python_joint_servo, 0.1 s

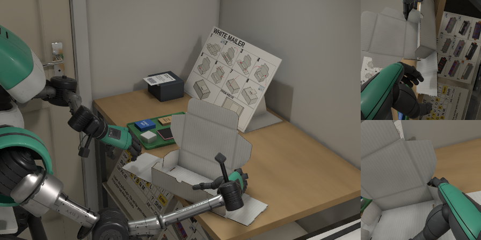R joints 56 17 4 63 71 -85 4, 654 -181 872, -24 82 -51, 97 25 -5, 96, tips 22 -37 106, 21 130 107, 4 130 108, -12 131 104, -31 125 83. L joints 83 32 -79 133 30 -107 50, 439 47 876, 23 40 -89, -90 44 -3, 50, tips 15 -15 125, 21 -79 125, 4 -79 125, -13 -80 121, -28 -82 109. Torso joints 166. Base. Camera -12 -1390 1834, 36 80 -48, 92 -40 2
right.servo_j([0.980, 0.291, 0.065, 1.091, 1.234, -1.484, 0.074])
right.gripper.move(0.096)
right.move_thumb(0.022, -0.037, 0.106)
right.move_index(0.021, 0.130, 0.107)
right.move_middle(0.004, 0.130, 0.108)
right.move_ring(-0.012, 0.131, 0.104)
right.move_little(-0.031, 0.125, 0.083)
left.servo_j([1.451, 0.554, -1.381, 2.315, 0.523, -1.864, 0.879])
left.gripper.move(0.050)
left.move_thumb(0.015, -0.015, 0.125)
left.move_index(0.021, -0.079, 0.125)
left.move_middle(0.004, -0.079, 0.125)
left.move_ring(-0.013, -0.080, 0.121)
left.move_little(-0.028, -0.082, 0.109)
torso.move(0.166)
base.move(0.000, 0.000, 0.000)

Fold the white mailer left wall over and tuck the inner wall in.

right.servo_j([0.959, 0.279, 0.079, 1.079, 1.247, -1.457, 0.013])
right.move_thumb(0.001, -0.026, 0.112)
right.move_index(0.022, 0.130, 0.107)
right.move_middle(0.004, 0.131, 0.108)
right.move_ring(-0.012, 0.130, 0.104)
right.move_little(-0.030, 0.125, 0.083)
left.servo_j([1.502, 0.507, -1.602, 2.395, 0.341, -1.885, 0.764])
left.move_middle(0.004, -0.080, 0.125)
left.move_ring(-0.013, -0.081, 0.121)
